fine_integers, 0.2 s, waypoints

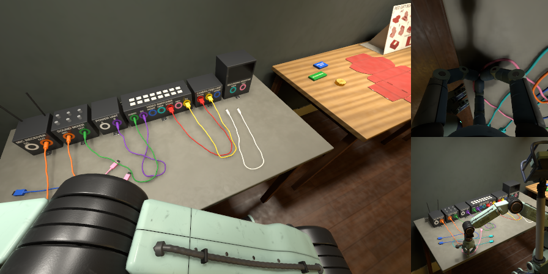R 224 585 0, 1 0 -100, 82 -57 1, 5, tips 0 -11 133, 8 5 133, -9 5 133. Base. Camera 48 180 589, 56 -25 -79, -41 -91 0
22440,58506,-20,27778,14638,156,451,0,-1065,13297,826,515,13311,-909,501,13279,0,0,0

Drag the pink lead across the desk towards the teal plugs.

22444,58497,-111,27773,14635,147,0,0,-619,13267,410,249,13285,-409,301,13279,-13,-1,0
